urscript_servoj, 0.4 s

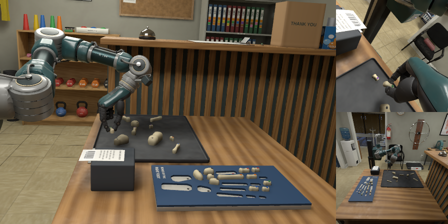R joints 110 -6 95 117 -128 -108 142, 256 -361 83, 0 0 -100, -32 95 0, 0, tips 15 37 124, 16 58 125, 7 44 67, -10 41 59, -22 41 54. Torso joints 503. Base. Camera -770 -388 413, 96 -15 -26, -14 -99 6
servoj([1.9166, -0.1116, 1.6602, 2.0425, -2.2426, -1.8891, 2.4745])
rq_move(255)
set_thumb([0.015, 0.037, 0.124])
set_index([0.016, 0.058, 0.125])
set_middle([0.007, 0.044, 0.067])
set_ring([-0.010, 0.041, 0.059])
set_little([-0.022, 0.041, 0.054])
set_torso([0.503])
set_base([0.000, 0.000, 0.0000])

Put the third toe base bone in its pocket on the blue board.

servoj([2.1603, -0.0327, 1.8544, 1.9957, -2.6031, -1.4943, 2.2229])
set_thumb([0.016, 0.043, 0.123])
set_index([0.017, 0.053, 0.123])
set_middle([0.007, 0.044, 0.066])
set_ring([-0.011, 0.042, 0.059])
set_little([-0.021, 0.040, 0.054])
set_base([0.000, 0.000, -0.0001])
